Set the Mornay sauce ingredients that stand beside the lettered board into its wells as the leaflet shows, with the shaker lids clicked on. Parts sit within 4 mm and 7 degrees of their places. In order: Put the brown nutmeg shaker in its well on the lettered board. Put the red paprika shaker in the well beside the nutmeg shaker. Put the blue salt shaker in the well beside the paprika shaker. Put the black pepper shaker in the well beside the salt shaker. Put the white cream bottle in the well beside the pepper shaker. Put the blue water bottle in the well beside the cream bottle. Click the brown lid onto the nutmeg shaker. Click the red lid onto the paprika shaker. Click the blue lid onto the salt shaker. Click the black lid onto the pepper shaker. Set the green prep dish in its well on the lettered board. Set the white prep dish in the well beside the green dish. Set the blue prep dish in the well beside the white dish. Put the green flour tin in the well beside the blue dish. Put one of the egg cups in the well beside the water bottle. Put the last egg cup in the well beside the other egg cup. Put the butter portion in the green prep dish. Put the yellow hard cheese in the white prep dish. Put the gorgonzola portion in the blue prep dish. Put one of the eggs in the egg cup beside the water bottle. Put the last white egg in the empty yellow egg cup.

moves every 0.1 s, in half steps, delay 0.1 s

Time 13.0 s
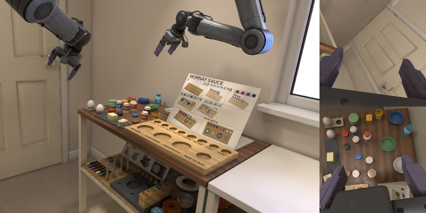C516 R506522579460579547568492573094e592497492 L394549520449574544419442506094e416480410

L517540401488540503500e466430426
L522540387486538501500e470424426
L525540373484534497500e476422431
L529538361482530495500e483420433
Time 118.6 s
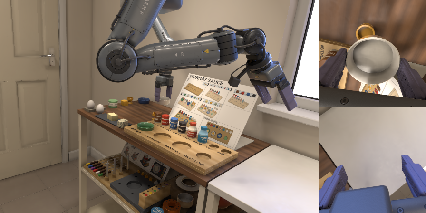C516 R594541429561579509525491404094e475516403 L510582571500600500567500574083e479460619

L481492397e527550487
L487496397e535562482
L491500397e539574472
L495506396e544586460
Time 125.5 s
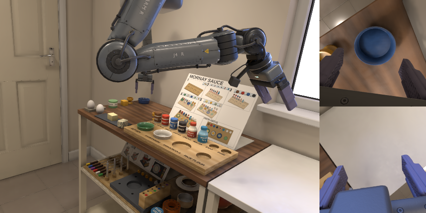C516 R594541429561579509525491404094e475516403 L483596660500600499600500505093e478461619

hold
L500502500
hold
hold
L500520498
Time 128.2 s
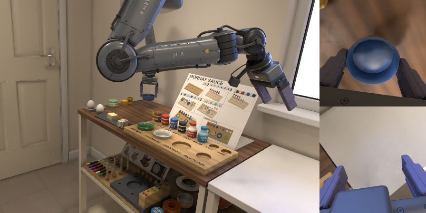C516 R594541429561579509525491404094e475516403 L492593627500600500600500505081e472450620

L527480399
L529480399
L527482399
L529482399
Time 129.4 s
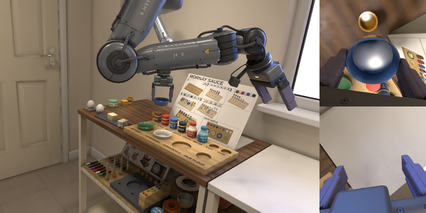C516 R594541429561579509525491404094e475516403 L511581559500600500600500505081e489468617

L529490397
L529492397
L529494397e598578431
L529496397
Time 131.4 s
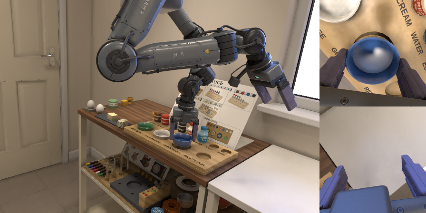C516 R594541429561579509525491404094e475516403 L532599484500600500600500505081e543500553

L502512502
L500522502
L500524500
L500518500
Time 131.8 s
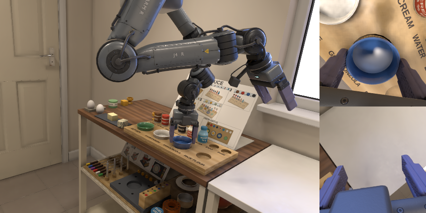C516 R594541429561579509525491404094e475516403 L532603484500600500600500505081e542501552

L500510500
L500506500
hold
hold
L500500500
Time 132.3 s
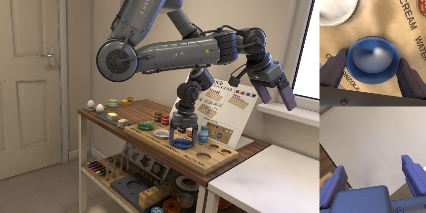C516 R594541429561579509525491404094e475516403 L532605484500600500600500505081e542502552

hold
hold
hold
L500500500500500500511
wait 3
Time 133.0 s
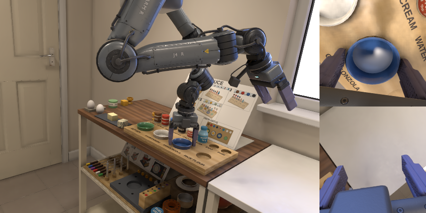C516 R594541429561579509525491404094e475516403 L532605484500600500600500505092e542502552

L500496500
L500486500
L498478502
L496478506
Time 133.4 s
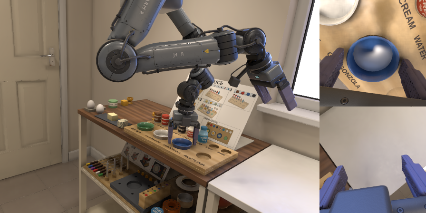C516 R594541429561579509525491404094e475516403 L532602484500600500600500505092e542501553

L485478517500500500485
L466476538
L447478559
L434482573e481490567
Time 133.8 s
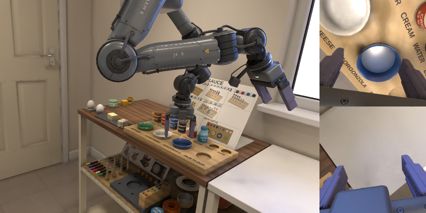C516 R594541429561579509525491404094e475516403 L525597492500600500600500505080e540500562

L430484577e476486571
L430488579e470482575
L428490580
L428492580e443480587
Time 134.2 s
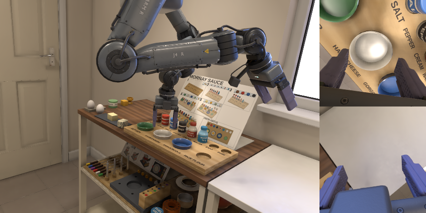C516 R594541429561579509525492404094e475516403 L509594510500600500600500505077e534496579

L430494581e421478596
L430494583e413466598
L430494583e415456588
L432496581e416450576
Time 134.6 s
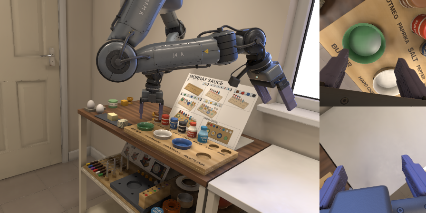C516 R594541429561579509525492404094e475516403 L493592528499600500600501505077e516489600

L434496581e411450566
L434496583e401450557
L434496583e393448549
L434498585e392444539
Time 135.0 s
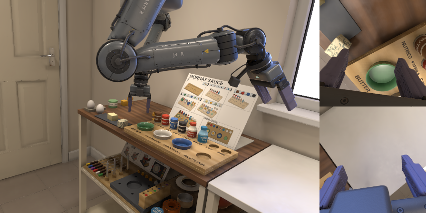C516 R594541429561579509525492404094e475516403 L478591546499600500600501505077e494477613

L436498585e400440529
L437498587e413440520
L437498587e427442512
L437500587e441444509
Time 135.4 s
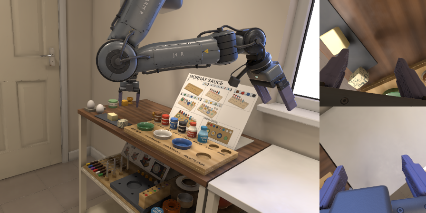C516 R594541429561579509525492404094e475516403 L464591566500600500600500505077e475464618

L439500589e456450506
L441500589
L443500589
L443502591
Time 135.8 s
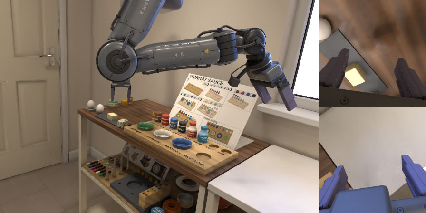C516 R594541429561579509525492404094e475516403 L451591586500600500600500505077e468454619

L447502593
L451502594
L457506596
L465512598
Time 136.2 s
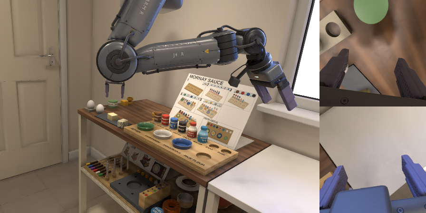C516 R594541429561579509525491404094e475516403 L440592607500600499600500505077e467452619

L476514587
L489512558
L499512528502500500500
L501510510
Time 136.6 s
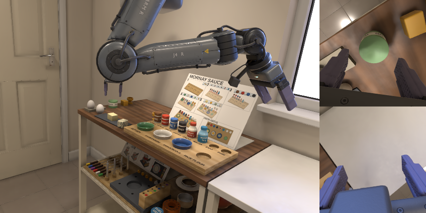C516 R594541429561579509525491404094e475516403 L437594620500600500600500505077e467456618

L502506504
L500502502
hold
hold
hold
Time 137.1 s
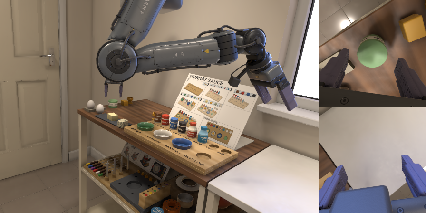C516 R594541429561579509525491404094e475516403 L437595621500600500600500505077e467457618

L500520498
L500540498
L502550496
L500548500500500500470
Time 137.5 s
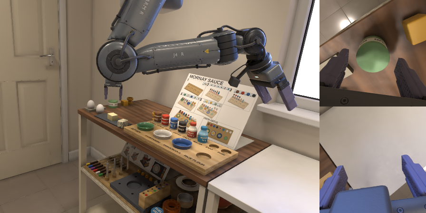C516 R594541429561579509525491404094e475516403 L437602620500600500600500505077e468464616

L500532500
L498514500
L500504502
hold
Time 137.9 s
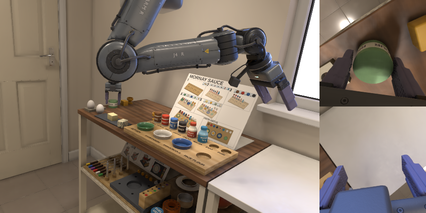C516 R594541429561579509525491404094e475516403 L437607620500600500600500505056e468469615

hold
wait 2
L500488500
L500476500
L502472496
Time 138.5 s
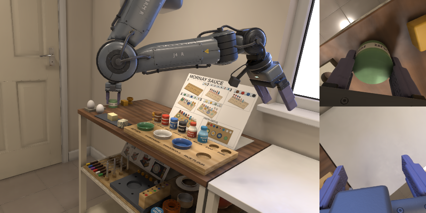C516 R594541429561579509525491404094e475516403 L437605620500600500600500505056e468466616

L511478487
L528478463
L545472440
L556474425
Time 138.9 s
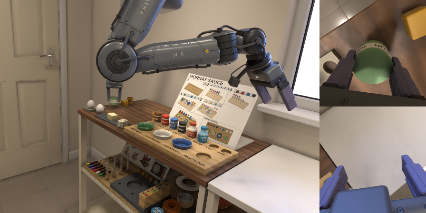C516 R594541429561579509525491404094e475516403 L441600615500600500600500505056e468458618

L560478419
L562482415
L562482417
L562484417
